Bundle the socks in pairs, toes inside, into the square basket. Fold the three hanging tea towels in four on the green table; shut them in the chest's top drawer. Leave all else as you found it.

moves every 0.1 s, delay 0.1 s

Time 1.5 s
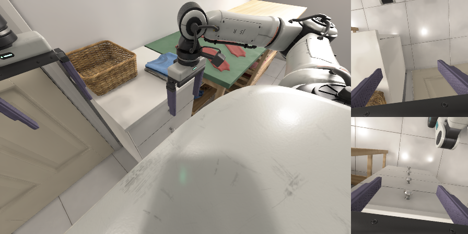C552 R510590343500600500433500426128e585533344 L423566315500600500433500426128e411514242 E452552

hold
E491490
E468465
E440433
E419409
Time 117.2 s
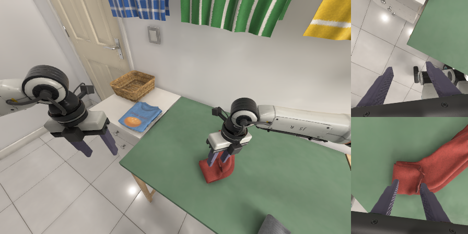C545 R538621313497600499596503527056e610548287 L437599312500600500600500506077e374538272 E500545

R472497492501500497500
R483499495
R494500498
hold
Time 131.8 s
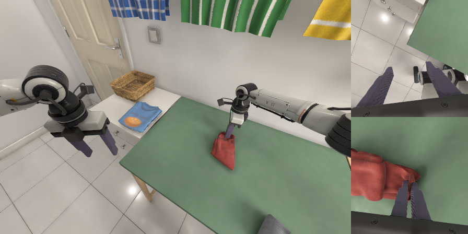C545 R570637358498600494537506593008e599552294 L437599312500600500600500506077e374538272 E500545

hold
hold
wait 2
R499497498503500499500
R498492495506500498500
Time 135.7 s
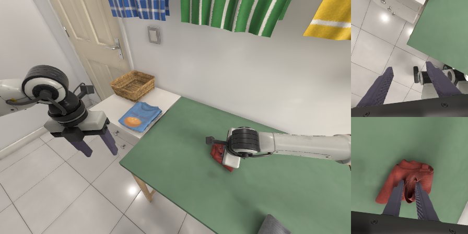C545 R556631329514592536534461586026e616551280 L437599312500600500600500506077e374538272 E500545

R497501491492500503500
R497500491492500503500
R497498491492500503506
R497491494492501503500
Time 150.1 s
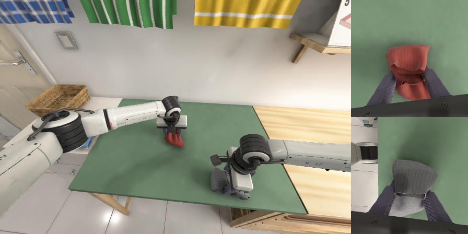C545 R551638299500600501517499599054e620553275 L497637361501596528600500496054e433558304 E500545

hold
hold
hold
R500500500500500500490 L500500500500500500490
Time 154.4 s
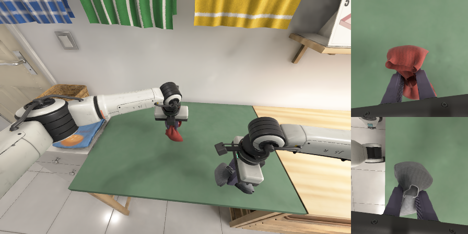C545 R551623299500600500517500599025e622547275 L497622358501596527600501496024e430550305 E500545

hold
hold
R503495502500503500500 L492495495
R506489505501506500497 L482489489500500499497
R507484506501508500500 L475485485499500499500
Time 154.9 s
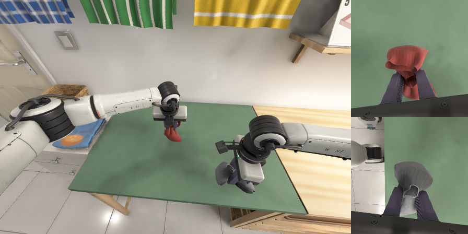C545 R552620300500600500521500598025e622546274 L493620356501596527600500496024e425549305 E500545

R508483507501509500497 L472483483
R510481509501510500500 L469482481498499500500
R511479509501511500497 L466481479498499500497
R511478509502512500500 L463479478497499501500
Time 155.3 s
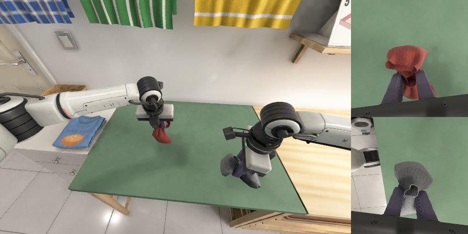C545 R556612303500600502536498593022e625542271 L479611348502597526600499496021e409546300 E500545

R512478509502512500500 L462477477
R512477510501512500500 L461477476497500500500
R512477510501513500497 L460477476497500500497
R512476511502513500497 L461477476497499501500
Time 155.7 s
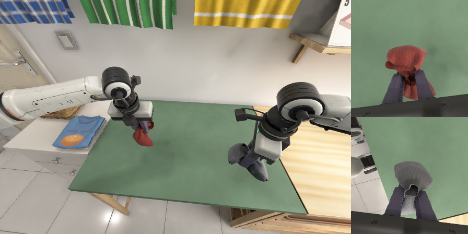C545 R562602308500600505553496585021e627538268 L462601337502597523600499497021e393541291 E500545

R512477510502512501497 L462478476497499501500
R512478509501512501500 L463478477
R511479509501512500497 L465480478497499500497
R510481509501510500500 L467481480
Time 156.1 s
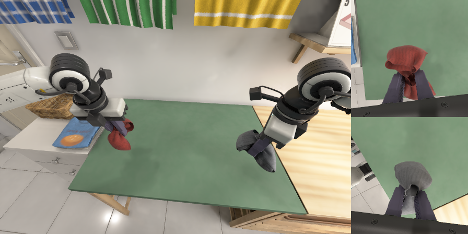C545 R567592312500600507568495573020e629535266 L446592327501598520600499498020e379537279 E500545

R509482508501509500500e501491497 L470483483
R508485506501508500500 L474485485498500501500
R507488506501507500500 L480488487
R504494504 L489493493498499500500
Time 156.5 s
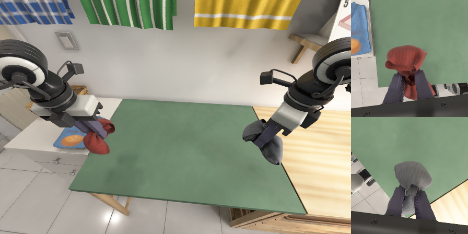C545 R571585315500600508576494564020e629533265 L434585320501598518600500498020e372534268 E500545

R501498501500502500500 L496498498
hold
hold
hold
B500500503
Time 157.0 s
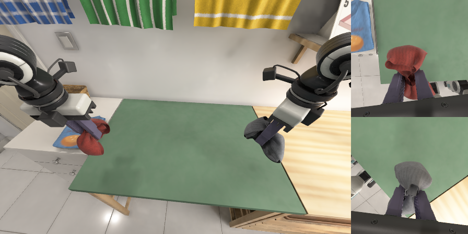C545 R571585315500600508578494563020e629533265 L433585320501599517600500499020e372534268 E500545

B499500509
B498500516
B497500523
B496500529
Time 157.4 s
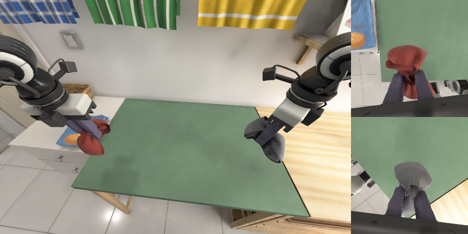C545 R571585315500600508578494563020e628533266 L433585320501599517600500499020e371534266 E500545

B495500536
L499499499 B494500543
R499500500 B494500549
B493499554
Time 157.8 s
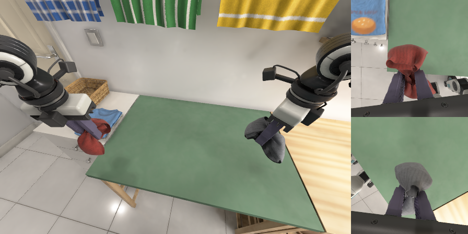C545 R571585315500600508578494563020e628533267 L433585320501599517600500499020e371534264 E500545

B492499559
R500499500 L500500500 B491500563
R500499500501499500500 B491500568
B491499572
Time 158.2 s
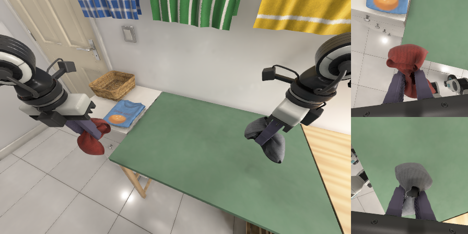C545 R571585315500600508578494563020e628533268 L433585320501598517600500499020e370534263 E500545

R500500500 B490499575
L500500499 B490499577
B490499579
B489499581
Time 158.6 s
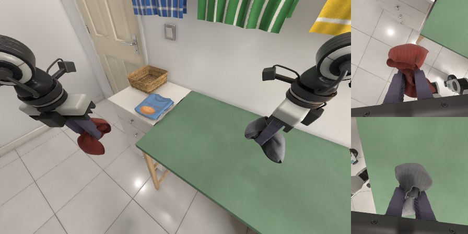C545 R571585315500600509577494563020e627533268 L433585320501598517600499499019e370534262 E500545

R500500500 B489500582
B489499582
B490499581
B490499580
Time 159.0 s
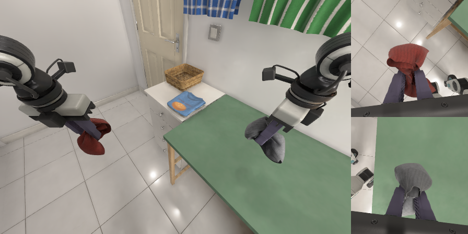C545 R571585315500600509577494563020e628533268 L433585320501598517600499499019e370534262 E500545

B490499578
B490499576
B490500574
B491500570
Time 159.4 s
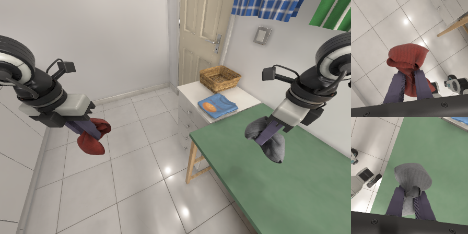C545 R570585315500600509577494563019e627533268 L433585320501598517600499499019e370534263 E500545

B491500566
B492499562
B492499557
L501500501 B493500551
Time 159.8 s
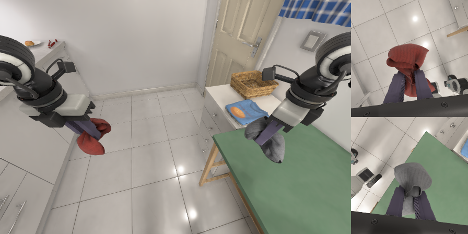C545 R570585315500600509577494563019e628533267 L433585320501598517600499499019e370534264 E500545

B494500545
R500500500 B495500540
R501500500 B496500533
B497500526
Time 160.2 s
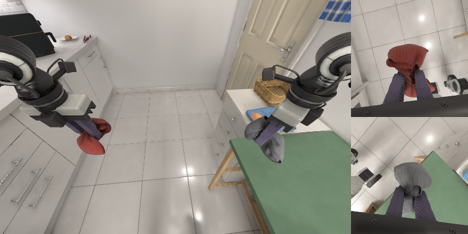C545 R571585315500600509577494563019e629533266 L433585320501598517600499499019e371534266 E500545

B497500520
R501500500 B498500513
R501500499 L501499500
B503500501
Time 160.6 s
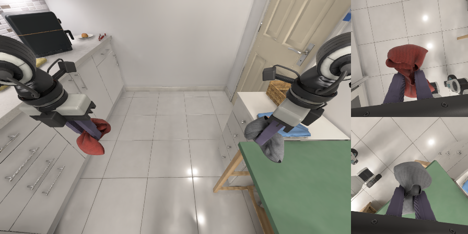C545 R571585315500600509577494563019e629533265 L433585320501598517600499499019e372534268 E500545

L501500501 B509500500
B517500500
R500501501499500500500 B525500500
R500501501 B532500501
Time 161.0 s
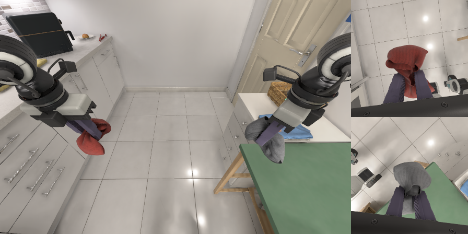C545 R571585315500600509577494563019e629533266 L433585320501598517600500499019e372534270 E500545

B538500501
B544500501
B550500500
R500500501 B555500500
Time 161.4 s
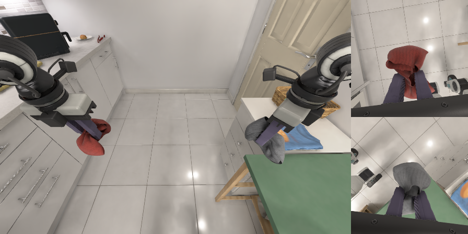C545 R571585315500600509577494563019e629533268 L433585320501598517600500499019e372534271 E500545

B559500501
B563500501
B566500501
B568500501
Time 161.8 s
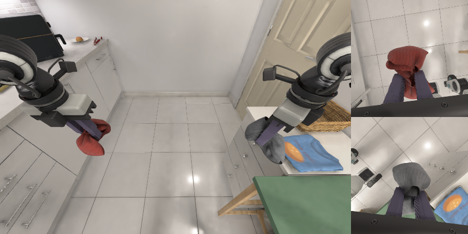C545 R571585315500600509577494563019e629533269 L433585320501598517600500499019e372534272 E500545

B569500501
B569500500
B569500500
B568500501
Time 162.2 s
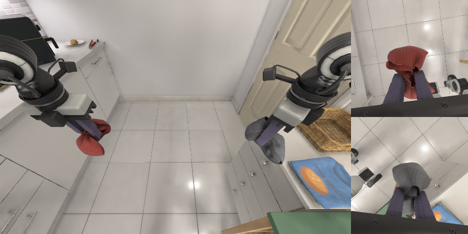C545 R571585315500600508577494563019e629533269 L433585320501599517600500499019e372534272 E500545

B565500501
B562500501
B559500500
B555500500
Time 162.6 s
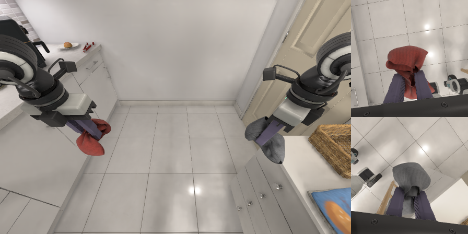C545 R571585315500600508577494563019e629533268 L433585320501599517600500499019e372534271 E500545

B549500501
B543500501
B537500500
B531500500
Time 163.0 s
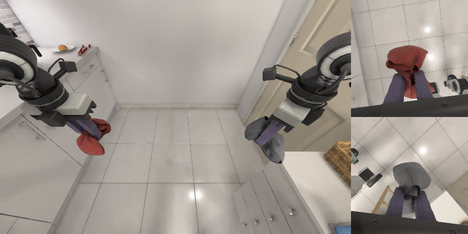C545 R571585315500600508577494563019e629533266 L433585320501599517600500499019e372534269 E500545

B524500500
B517500500
B509500500
B503500499
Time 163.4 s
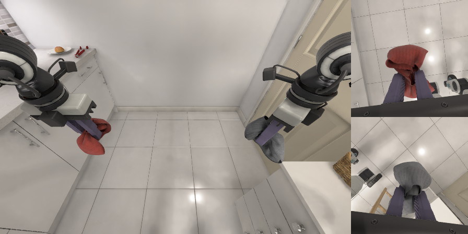C545 R571585315500600508577494563019e629533265 L433585320501599517600500499019e372534268 E500545

B501500495
B503500488
B506500480
B508500473
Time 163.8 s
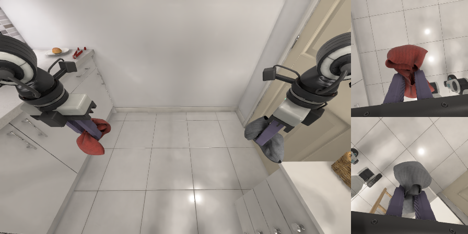C545 R571585315500600509577494563019e630533264 L433585320501598517600499499019e372534269 E500545

R501500500 B510500467
B512500461
B513499455
L501500501 B514499449
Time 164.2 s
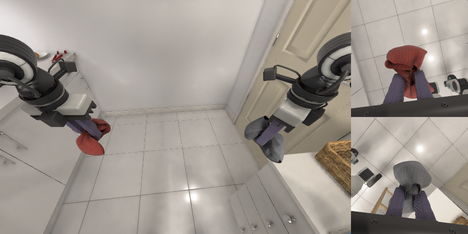C545 R571585315500600509577494563019e630533263 L433585320501599517600499499019e373534271 E500545

B516499444
B518499439
R500500500 B519499434
R501500500500501500500 B520499430
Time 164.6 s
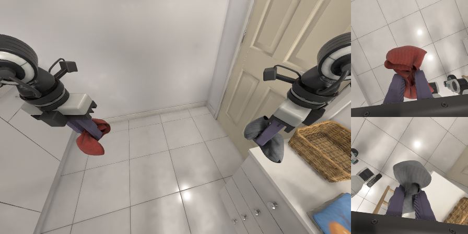C545 R571585315500600509577494563019e631533262 L434585320501599517600499499019e374534273 E500545

R501500499 L501500500501501500500 B520499427
B521498425
B522498422
B523498420
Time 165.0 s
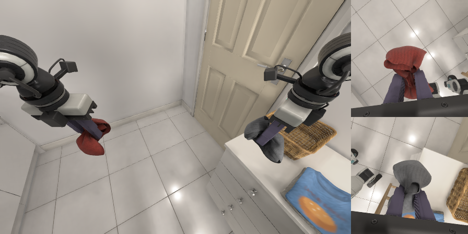C545 R571585315500600509578494563019e631533261 L434585320501598518600499498019e374534273 E500545

B523498419
B523498418
B523499418
B523499419
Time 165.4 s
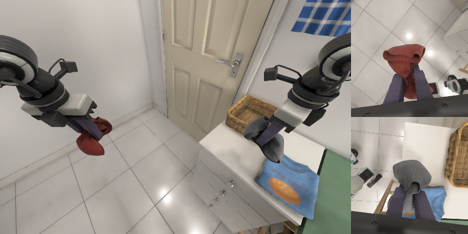C545 R571585315500600509578494563019e631533261 L434585320501598518600499498019e374534273 E500545

B523498420
B523498422
B522499424
B521499427
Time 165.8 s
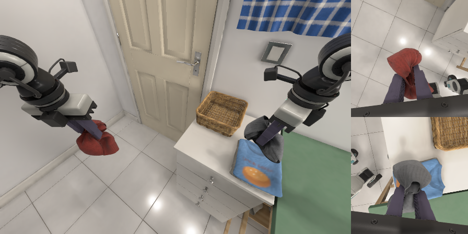C545 R571585315500600509578494563019e631533261 L434585320501598518600500498019e373534273 E500545

B520499430
B518499434
B517499439
B516499444
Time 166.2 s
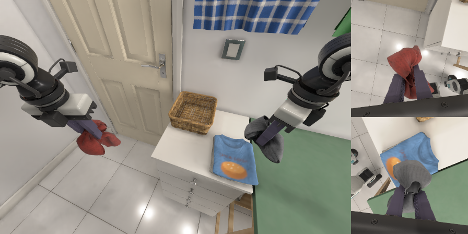C545 R571585315500600509578494563019e630533262 L434585320501598517600500498019e373534271 E500545

B515499449
B513499455
R500500500 L499499499 B511499461
R499500500 B509500467
